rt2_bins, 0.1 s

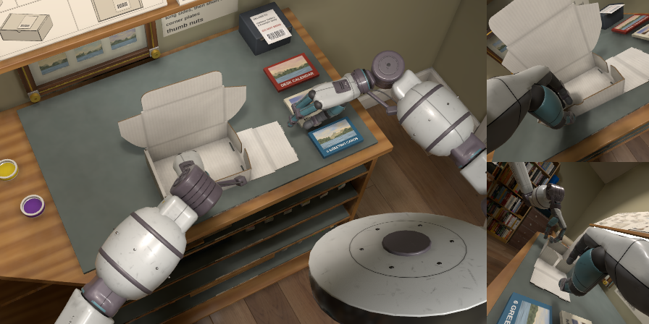R 692 -254 925, 15 57 -81, 7 81 58, 23, tips 22 28 153, 22 88 155, 8 54 93. L 652 61 898, 2 -9 -100, -100 7 -3, 19, tips 21 -38 154, 30 -78 154, 6 -78 154. Base. Camera -50 345 2261, 45 -26 -85, -46 -89 3

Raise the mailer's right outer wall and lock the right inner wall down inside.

0 125 135 119 134 127 134 207 128 128 128 128 128 128 128 128 128 128 128 122 128 128 128 213 128 128 128 128 128 128 128 128 128 128 128 128
